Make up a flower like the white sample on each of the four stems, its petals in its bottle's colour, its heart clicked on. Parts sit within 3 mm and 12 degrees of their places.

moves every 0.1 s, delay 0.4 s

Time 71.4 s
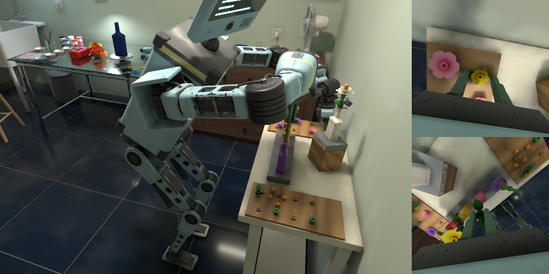C534 R578629467500600500426500433017e539577400 L640674517513598487463492407049e590607587

R500514500
R500515500
R500515500
R500513500
R500508500e500500500
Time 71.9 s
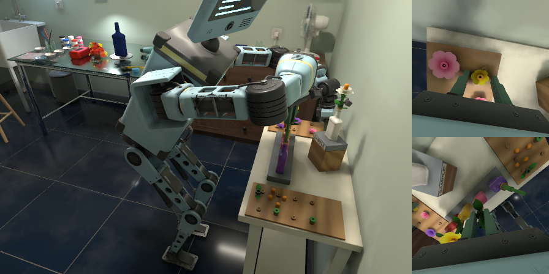C534 R578631467500600500426500433017e540579400 L640674517513598487463492407039e590607587

R500504499499500500510
R501501500499500500509
hold
R500500500
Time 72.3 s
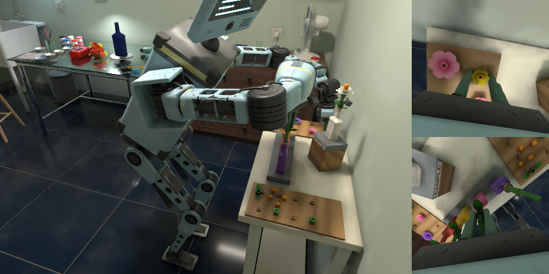C534 R578637467499600500426500433017e540581400 L640674517513598487463492407038e590607587

R499499500 L500499500
R500492500 L500493500
R500483500 L499485499
R500471500 L495474497500502500500
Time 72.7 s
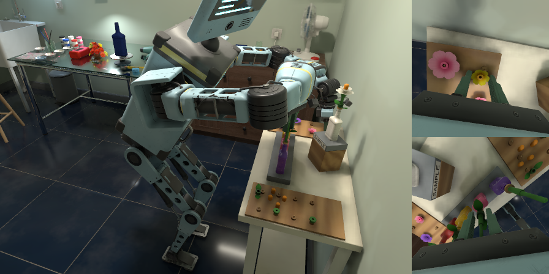C534 R578638467499600499426499433026e540581400 L640674517513598487463492407038e590607587

R500461500500500500504 L489466494501503501500
R500454496 L482461491502505501500
R500454488500499500500 L477458488503506501500
R502468471500496500500e484488485 L475455486503507502500
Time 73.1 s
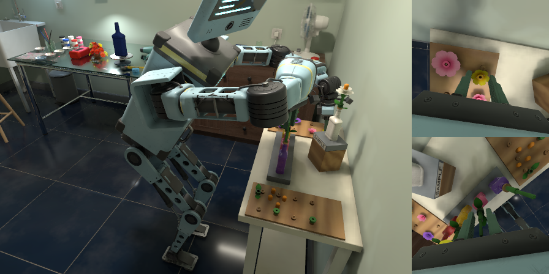C534 R578631467500600499426499433026e540578401 L639668516513598486462492408038e590604588

R503485455500493500500e480499475 L475455485503507502500
R504495446501492501500e478506471 L475457485503507502500e500475489
R504496445501491501500e478506473 L475457486503507502500
R504497445500491500500 L475456487503507502500
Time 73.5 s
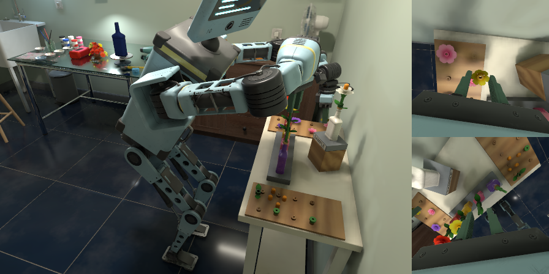C534 R579613461500600499427500431030e536570398 L631650512511599489454495411038e590596587

R504499447499492500500 L474456486503507502500
R504507448499492500500 L474456486503507502500
R504517451500491500500 L474458485503507502500
R503531459500491500500 L469466483502508502500
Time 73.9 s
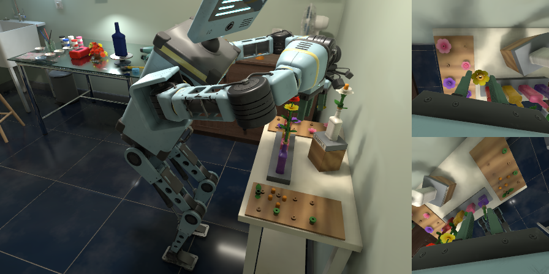C534 R581611437500600500437500422030e526573386 L620631506508599492445498416038e590585582

R503541467500491500500e486520485 L463476480503508502500
R502547472500491500500e489520488 L458490477503508503500
R502547473499492500500 L457503476502507503500
R502548474499492500500 L462510478502506502500e500499480
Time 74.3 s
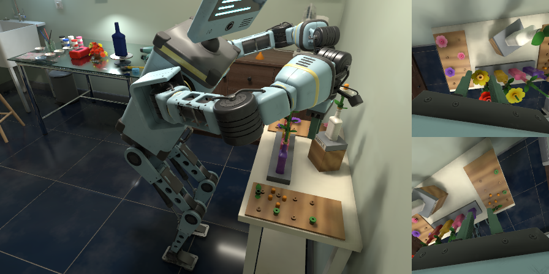C534 R583618417500600500447500415030e519580378 L608614499505600495437499423038e590576575

R503547474500492500500 L468511482501505502500e499497482
R502547474500492500500 L477509487501504501500e499498487
R502547474500492500500 L485507492501503501500e500501491
R502541477500493500500 L493503496e501503497
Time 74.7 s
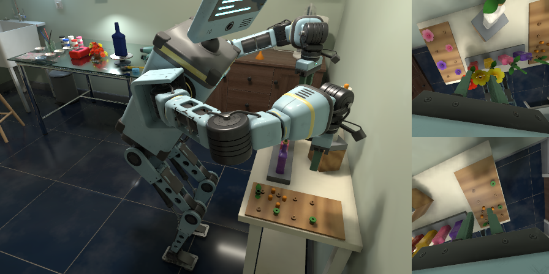C534 R584639405500600500459499409030e515590373 L591613489501600499429500430038e589574565

R501536480500494500500 Le501503500
R501526486500495499500
R500518491
R501508495
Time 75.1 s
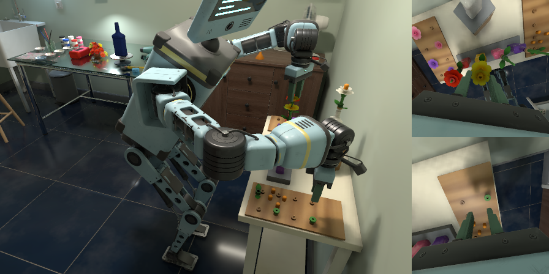C534 R585658394499600500469500405030e512598371 L583616485500600500426500433038e589574561

hold
hold
R500499501500499500500
hold
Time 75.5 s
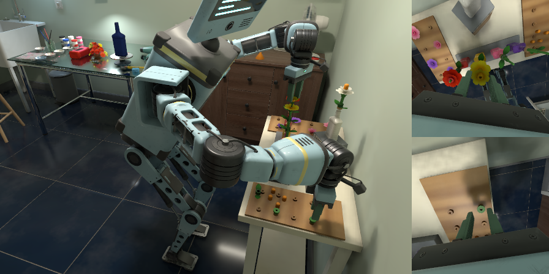C534 R585667390500600500474500404030e512601371 L583616485500600500426500433038e589574561

R500500500
R500501500 L500501500
R500505500 L501503500
R500509500 L501505500
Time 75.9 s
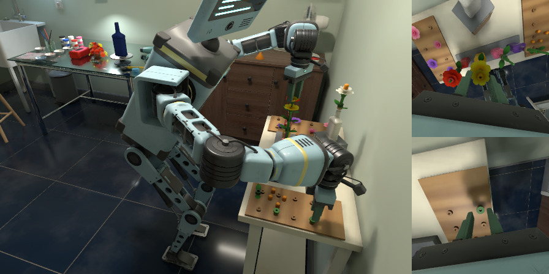C534 R585666390500600500474500403030e512601371 L583616485500600500426500433038e589574561

R500511499 L500506500
R499511499 L500506500
R499510500
R500508500
R501504500
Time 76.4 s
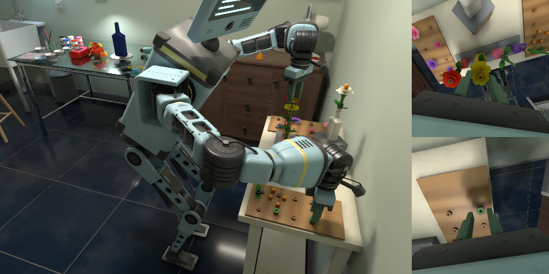C534 R585669390500600500474500403030e512603371 L584617485500600500426500433038e590575561

hold
hold
L500505500
R500500500500501500485 L500510500
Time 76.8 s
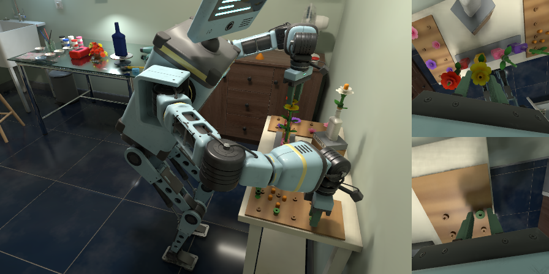C534 R585673390500600500474500403030e512604371 L584619485500600500426500433038e590575561

L500510500
L500506500500500500510
L500503500500500500509
hold
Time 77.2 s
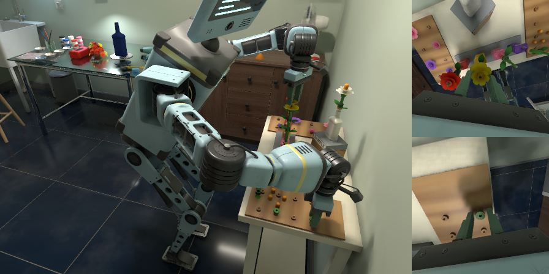C534 R585673390500600500474500404030e512604371 L584621485500600500426500433038e590576561

L500500500
R500499500 L500498500
R500492500 L500492500
R499483502 L501486501500500500520
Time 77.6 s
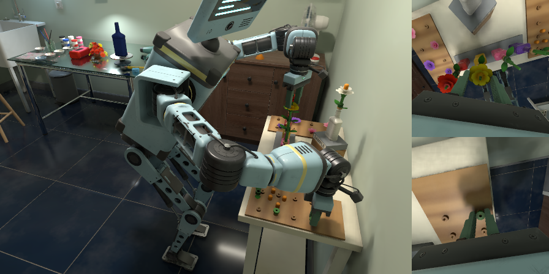C534 R585673390500600500473500404020e512604371 L584622485500600500426500433047e591577561

R499472509 L508480506500498500500
R499465518e503482501 L518478513500497500500
R498460527 L529484521500495500500
R498458533 L538492528500493500500e499498525
R497457536 L542499530500493500500
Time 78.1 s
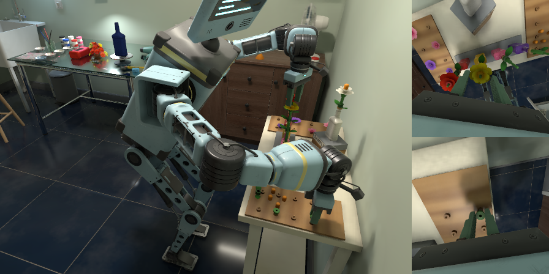C534 R585668390500600500473500404020e511602371 L584618486500600500426500433056e590575562

R498457536 L542503530500493500500
R498457535 L541512529500492500500
R497457536e513478511 L538520527500492500500e502508512
R497457535e514476513 L535529524500492499500e501515517
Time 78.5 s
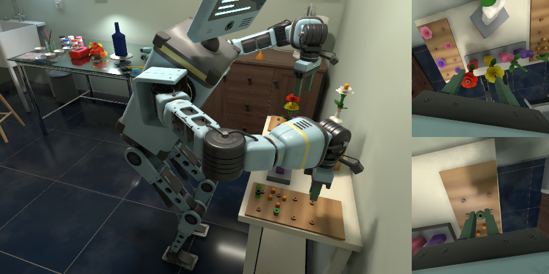C534 R584651402500600500473500404020e514594372 L597613495500600500432500427067e589574571

R497458535e516476516 L531533523500492499500
R498458536500500500500 L529537521500493499500
R498460538 L529538520500493499500
R497469542 L528538520500493500500
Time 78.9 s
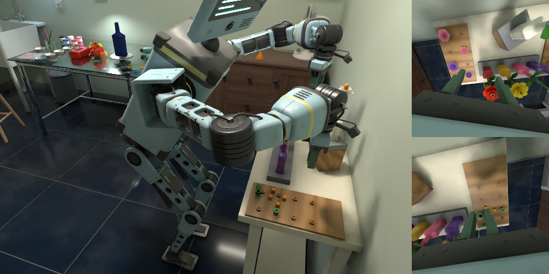C534 R583632417500600500474500404020e519585377 L614619507499600500441500420067e590579580

R496479548 L528537520500492500500
R496492553e521488526 L529539520500492499500
R497502554e521489528 L529539521500493499500
R497510548500500500500e520496526 L528538521500493500500
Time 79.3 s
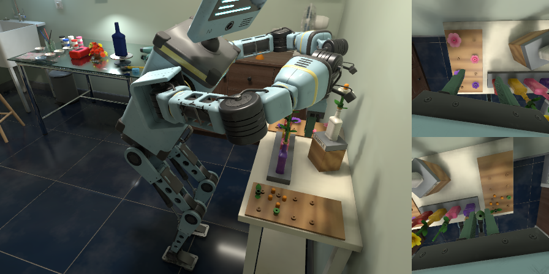C534 R581615433500600500474500404020e526576385 L627635516500600500450500414067e590588584

R497511541e517500522 L527537519500493500500
R498510528 L524533517500494499500
R499508518 L521527514500495499500
R499505509 L515519510500496499500
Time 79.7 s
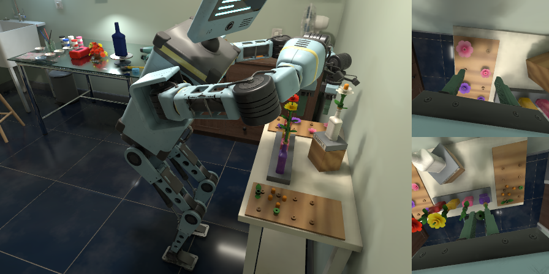C534 R579612455500600500474500404020e535572397 L639651525500600500460500409067e591596585

L509512506
L505506504500499500500
hold
hold
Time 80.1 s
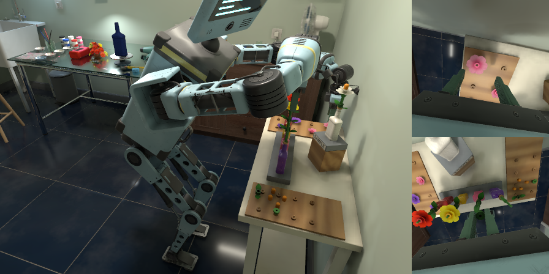C534 R578616467500600500474500404020e539573402 L648664532499600500468500405067e591602583

hold
R500502500 L499505499
R501504500 L499511498
R501506500 L499514498
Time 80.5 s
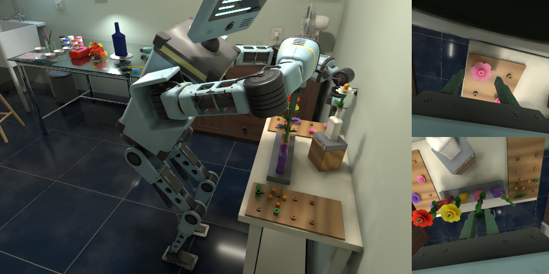C534 R578616467500600500474500404020e539573402 L650667533499600500469500405067e591603582

R500506500 L500512499
R499504500 L500510499
L499509500
L499506500
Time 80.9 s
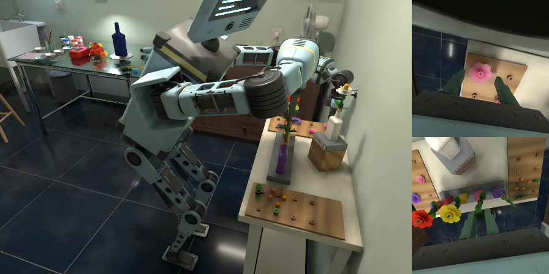C534 R579618467500600500474500404020e539573402 L650671533499600500469500405067e591605582

hold
hold
R500507499
R500514499 L500500500500500500485
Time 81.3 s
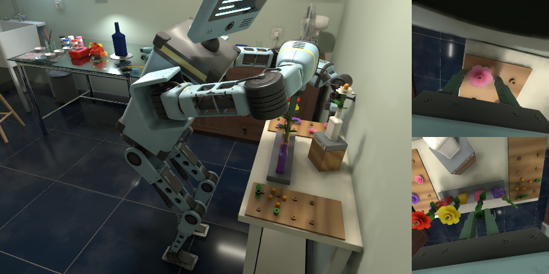C534 R578619467500600500474500404020e539574402 L650674533499600500469500405067e591606582

R500519500
R501518500
R500513500
R500507500500500500510
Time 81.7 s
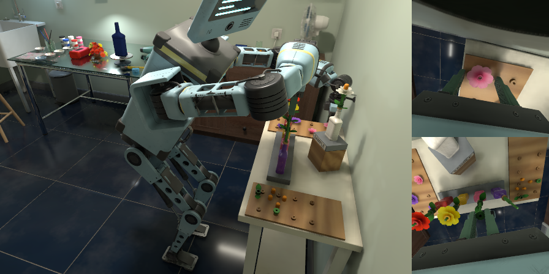C534 R578622467500600500474500404020e539576401 L650674533499600500469500405064e591606582

R500503500499500500508
hold
hold
R500498500 L500498500
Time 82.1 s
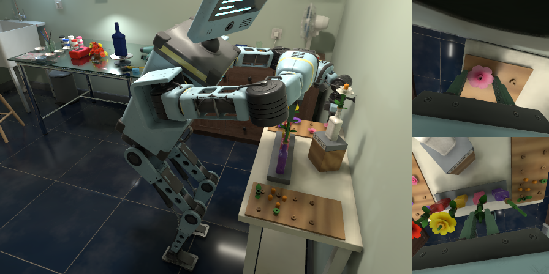C534 R578627467500600500474500404021e540579401 L650674533499600500469500405056e591606582

R500491500 L500492500
R500483500501500500497 L499484499
R498472498e495485500 L494476494
R495465493500499500500e491481497 L487470488
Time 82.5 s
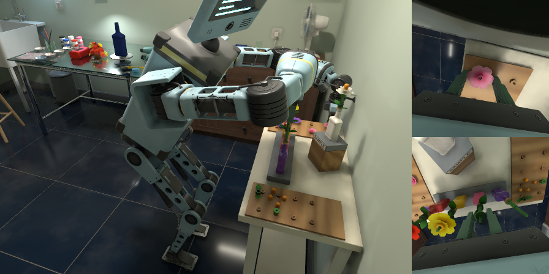C534 R578627467500600499474499404028e540578401 L650674533499600500469500405056e591606582

R485471478500495500500e483488483 L479466481
R474484463500492500500e473496468 L473465476
R469493455500491500500 L471465473
R469496454500491501500 L470465473e500480496
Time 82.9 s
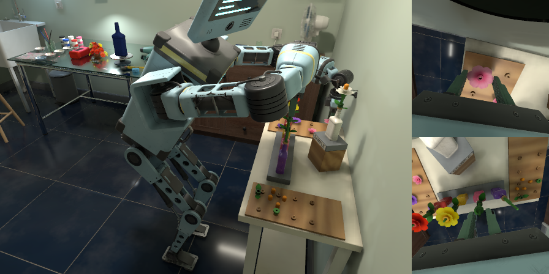C534 R578616465500600500474500403025e538573401 L647664530500600500469500405056e591602583

R469498455500491501500 L471465474
R469502456500490501500 L471464474
R472516461500489501500 L470465473
R478531468500489501500 L470465473
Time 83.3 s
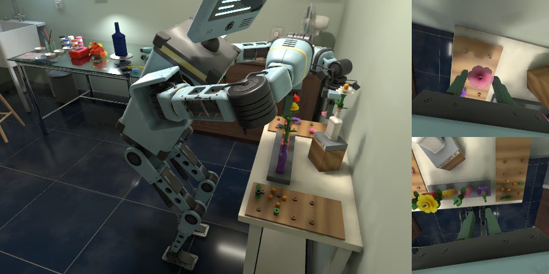C534 R566612448500600500487500401025e525573385 L635650519500600500469500405056e591594583

R485544478500490501500e474524481 L471466474
R491551486500491500500e481523487 L471465473
R493554490500491500500 L471465473
R494555490500491500500 L470466473
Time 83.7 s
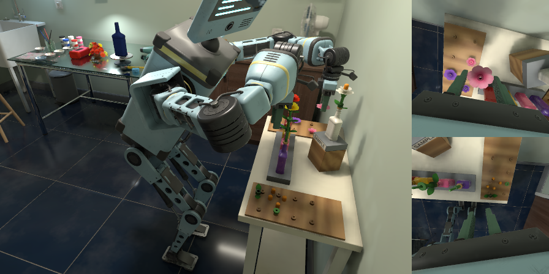C534 R554618431500600500502500400025e509582372 L623634508500600500469500405056e591586578

R493555490500491500500 L468470471
R493552491500491500500 L466476469
R494547492500492500500 L464486467e495487473
R495541493500493500500e491514497 L462494466e494488472
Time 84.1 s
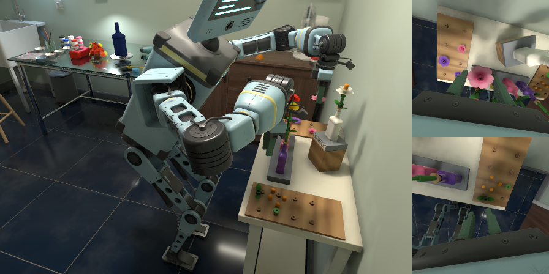C534 R551641426500600500516500401025e502593367 L610619496500600500469500405056e591578570

R496530494500495500500 L461502465
R498519496500497499500 L462505466
R499510498 L466509469
L472509475
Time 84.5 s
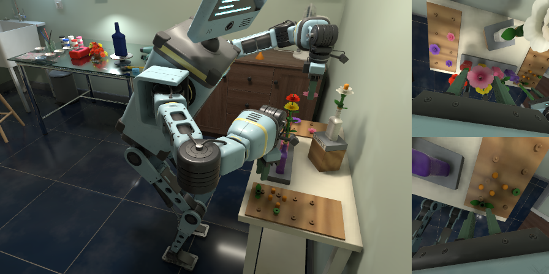C534 R548661422500600500528500404025e497602365 L595612482500600500469500405056e589572558

L480508482
L487506488
L494504494
hold
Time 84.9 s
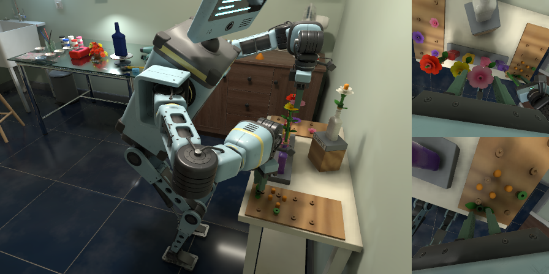C534 R548667421501600500530500405025e496603365 L581615469500600501469501405056e586572545

hold
hold
R500505500 L500502501
R500510501 L500504501
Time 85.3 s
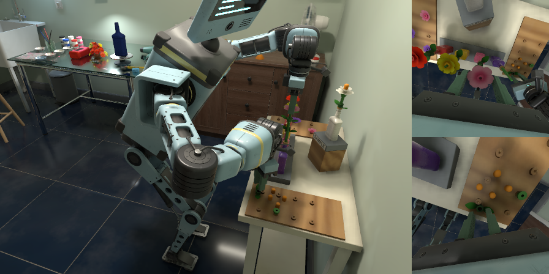C534 R548666421501600500530500405025e496603365 L577617466500600500469500405056e586572542

R501513501 L501505500
R501512500 L501504500
R500511500 L500504500
R499508500 L500504500
R500505500 L500503500
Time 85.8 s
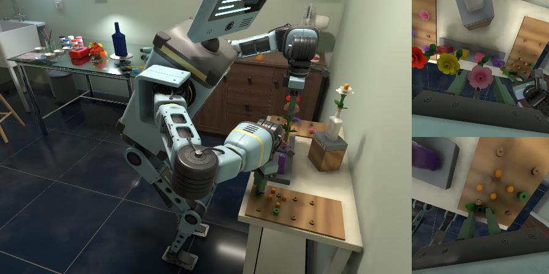C534 R548669421501600500530500405025e497605365 L577618466500600500469500405056e586573542

hold
hold
R500500500 L500505500
R500499500500500500487 L500510500
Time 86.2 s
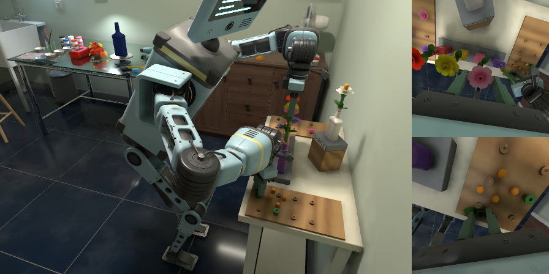C534 R548673421500600500530500405025e497607365 L577620466500600500469500405056e586574542

L500513500
L500511500
L500507500
L500504500500500500510
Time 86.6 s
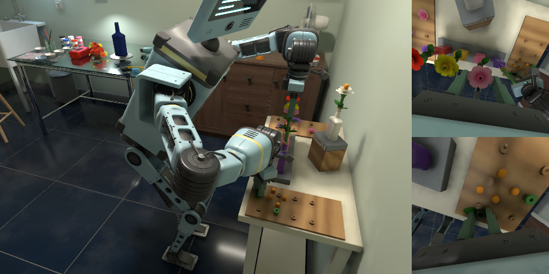C534 R548673421501600500530500405024e497607365 L577621466500600500469500405056e587575542

L500502500500500500509
hold
hold
R500499500 L500499500
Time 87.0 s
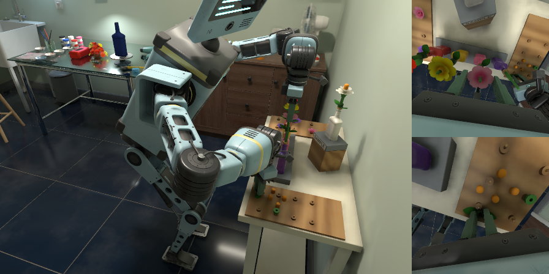C534 R548673421501600500530500405017e497607365 L577625466500600500469500405056e587577543

R500493500 L500492500
R500485500 L501483501500500500484
R502475502500497500500 L504474505
R503466504500493501500 L510470512e498484512
R506458507500489501500 L521478524e502488525
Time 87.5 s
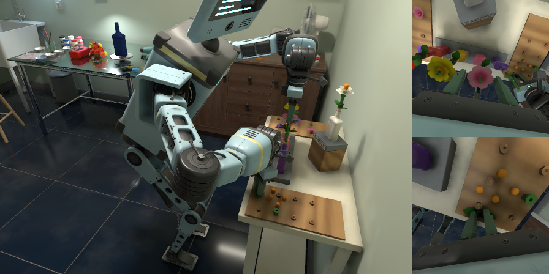C534 R548673421500600500530500405017e497606365 L577625466500600500469500405065e587576543

R509453509500485500500e514478505 L532489535
R510451511500483500500e515475506 L537497541
R509451511500483501500 L537498541
R509451510500483501500 L536499540
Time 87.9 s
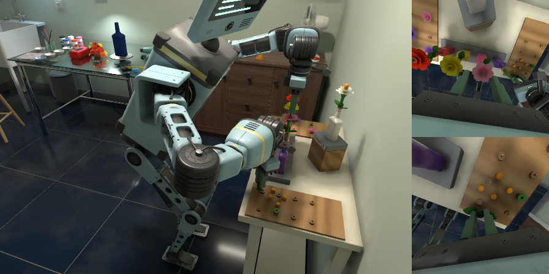C534 R549661422500600500537500407017e498601365 L580614470500600500469500405049e587571548

R509452509500483501500 L536501540
R510451510500483500500 L536504540
R509452510500483500500 L535511540
R510454511500483500500e515473514 L533521537
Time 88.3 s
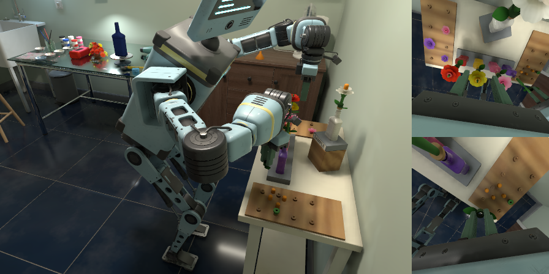C534 R553637427500600500561500421017e505591368 L597613489500600500469500405049e589573564

R513460514500483500500e514469516 L530529533
R520477521500483500500e521478519 L526538528
R526495527500484500500e530490523 L521543522
R527508528500486500500e530498522 L515549515
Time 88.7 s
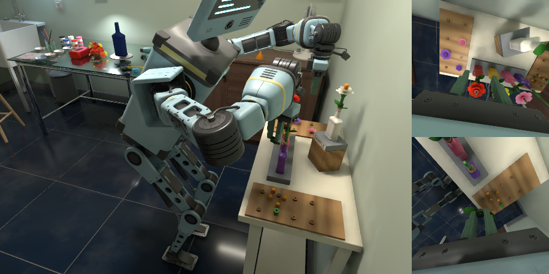C534 R557619431500600500577500436017e511581373 L610616504500600500469500405049e590578578

R524511525500488500500 L511552511
R517510518500491499500 L507553508
R510507512500494499500 L505553507e500520505
R505503505 L504547505
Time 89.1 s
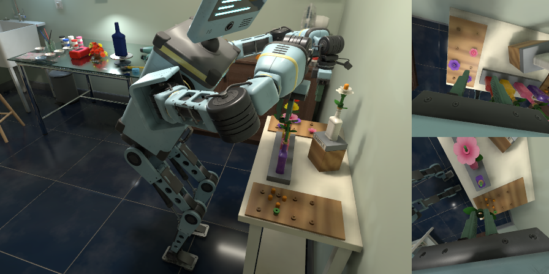C534 R566611441500600500590500457017e522575382 L620633515499600500469500405049e590588586

L504539504
R500501500 L503529504
L502519503
L501509501
